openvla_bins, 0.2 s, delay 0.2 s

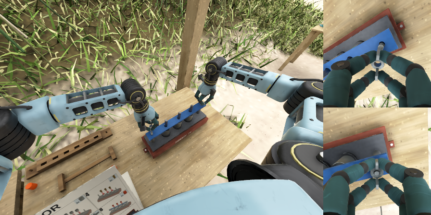R 233 -37 676, 0 63 78, 95 -25 21, 0, tips 18 -7 130, 19 7 131, -19 7 131, -19 -7 130. L -50 83 553, 20 61 76, -98 18 11, 0, tips 19 8 130, 19 -6 130, -19 -8 130, -19 7 131. Base. Camera 676, 0 -64 -77

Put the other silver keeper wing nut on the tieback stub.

128 128 128 128 179 190 0 128 128 128 128 128 128 128 128 128 128 128 128 128 128 128 128 128 128 0 128 128 128 128 128 128 128 128 128 128 128 128 128 128 128
